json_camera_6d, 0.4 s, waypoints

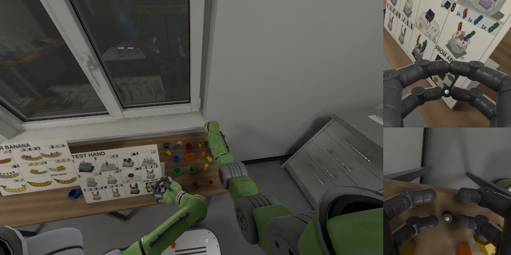R 151 166 935, 13 65 75, 32 69 -65, 22, tips 18 -19 131, 18 19 131, -18 19 130, -18 -19 130. L -170 296 654, -76 -5 65, 53 -61 58, 0, tips 19 8 130, 18 -5 130, -18 -13 130, -18 13 130. Base. Camera 800, 0 -69 -73
{"right": {"position": [0.151, 0.166, 0.935], "rotation": [0.940, -0.323, 0.115, 0.317, 0.690, -0.651], "gripper": 0.022, "thumb": [0.018, -0.019, 0.131], "index": [0.018, 0.019, 0.131], "middle": [-0.018, 0.019, 0.130], "ring": [-0.018, -0.019, 0.130]}, "left": {"position": [-0.170, 0.296, 0.654], "rotation": [-0.368, -0.790, -0.491, 0.534, -0.612, 0.584], "gripper": 0.000, "thumb": [0.019, 0.008, 0.130], "index": [0.018, -0.005, 0.130], "middle": [-0.018, -0.013, 0.130], "ring": [-0.018, 0.013, 0.130]}, "base": [0.000, 0.000, 0.000]}

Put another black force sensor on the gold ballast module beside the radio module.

{"right": {"position": [0.151, 0.170, 0.939], "rotation": [0.940, -0.322, 0.114, 0.316, 0.692, -0.649], "gripper": 0.009, "thumb": [0.018, -0.013, 0.131], "index": [0.018, 0.011, 0.131], "middle": [-0.018, 0.011, 0.130], "ring": [-0.018, -0.011, 0.130]}, "left": {"position": [-0.170, 0.296, 0.655], "rotation": [-0.367, -0.790, -0.490, 0.536, -0.611, 0.583], "gripper": 0.000, "thumb": [0.019, 0.006, 0.129], "index": [0.018, -0.003, 0.129], "middle": [-0.018, -0.010, 0.129], "ring": [-0.018, 0.010, 0.129]}, "base": [0.000, 0.000, 0.000]}
